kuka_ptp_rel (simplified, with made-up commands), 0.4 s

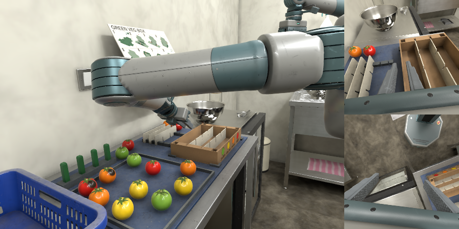R joints 123 49 -93 113 -61 102 -114, 491 -254 381, 0 0 -100, 0 100 0, 128. L joints 85 61 -105 106 -68 22 -36, 658 211 101, 41 -70 -59, -86 -51 0, 26. Torso joints 776. Base. Camera -190 709 405, 87 -43 -24, -45 -89 -5

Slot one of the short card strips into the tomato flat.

R: PTP_REL {A1 0.07, A2 0.03, A3 0.03, A4 0.06, A5 0.06, A6 0.03, A7 0.05}
L: PTP_REL {A1 -6.42, A2 -9.42, A3 10.13, A4 -19.04, A5 10.08, A6 8.34, A7 -13.58}
